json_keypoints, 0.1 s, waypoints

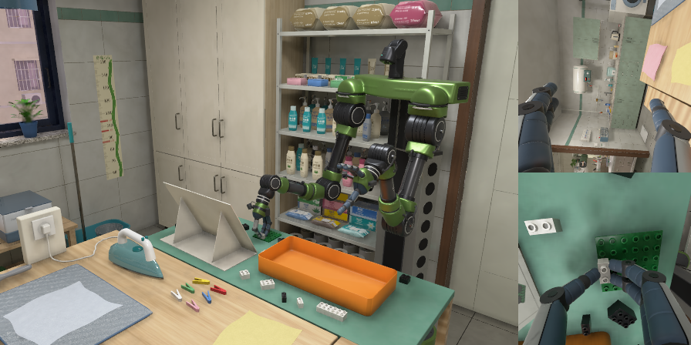R 584 -187 28, -5 -2 -100, -93 -36 5, 10, tips 0 -14 144, 12 13 146, -12 13 146. L 603 357 407, 97 25 0, 0 0 -100, 126, tips 0 75 145, 12 -74 147, -12 -74 147. Base. Camera 1443 1316 840, -47 -83 -29, -87 49 0
{"right": {"points": [589.7, -184.0, 147.9, 598.2, -181.5, 27.3, 570.4, -192.2, 28.8], "thumb": [0.0, -13.9, 144.2], "index": [11.5, 12.9, 146.1], "middle": [-11.5, 13.0, 146.0]}, "left": {"points": [486.7, 326.6, 406.7, 602.9, 356.4, 333.6, 602.8, 357.1, 479.7], "thumb": [0.0, 75.2, 145.4], "index": [11.5, -74.0, 146.6], "middle": [-11.5, -74.0, 146.6]}, "base": [0.0, 0.0, 0.000]}

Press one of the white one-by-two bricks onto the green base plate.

{"right": {"points": [589.3, -184.3, 146.3, 593.5, -183.0, 26.0, 574.8, -190.2, 26.9], "thumb": [0.0, -6.9, 142.2], "index": [11.5, 6.0, 144.1], "middle": [-11.5, 6.0, 144.0]}, "left": {"points": [487.5, 325.6, 406.9, 603.7, 355.4, 333.7, 603.6, 356.1, 479.8], "index": [11.5, -74.1, 146.5], "middle": [-11.5, -74.1, 146.5]}}
